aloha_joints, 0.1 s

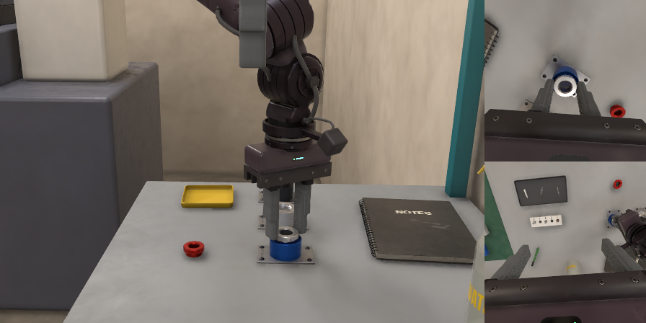R joints 133 5 -128 73 -72 50 152, 556 -59 1165, 0 0 -100, 0 100 0, 110. L joints 97 13 -126 63 -61 21 -98, 600 140 895, 0 0 -100, -87 -49 0, 35. Torso joints 770. Camera 565 -561 1217, -4 95 -31, 100 4 0
[1.700, 0.235, -2.207, 1.097, -1.067, 0.372, -1.708, 0.32, 2.315, 0.080, -2.233, 1.273, -1.262, 0.868, 2.647, 1.00, 0.770]

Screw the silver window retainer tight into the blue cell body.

[1.701, 0.237, -2.208, 1.098, -1.066, 0.373, -2.180, 0.26, 2.316, 0.079, -2.233, 1.273, -1.263, 0.869, 2.646, 1.00, 0.770]
